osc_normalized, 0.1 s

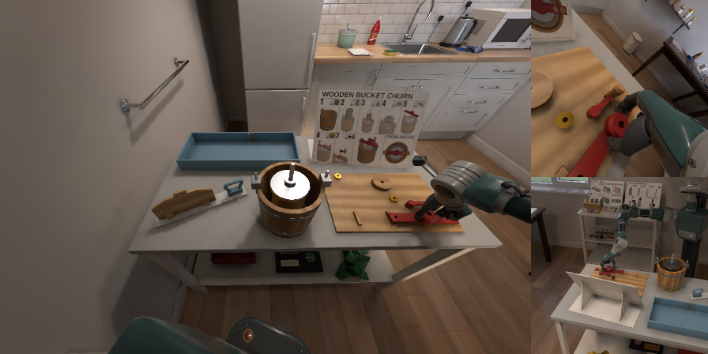R 589 -360 42, -3 5 -100, 57 -82 -6, 48, tips 15 16 125, 24 78 126, 6 79 125, -10 40 66, -22 39 59. Base. Camera 129 22 540, 64 23 -73, 34 -94 0

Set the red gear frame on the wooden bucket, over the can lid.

[0.000, 0.000, 0.000, 0.000, 0.000, 0.000, 0.38, 0.006, 0.082, -0.016, -0.003, -0.039, -0.009, -0.003, -0.039, -0.009, 0.000, 0.000, -0.009, 0.003, 0.000, -0.009, 0.000, 0.000, 0.000]
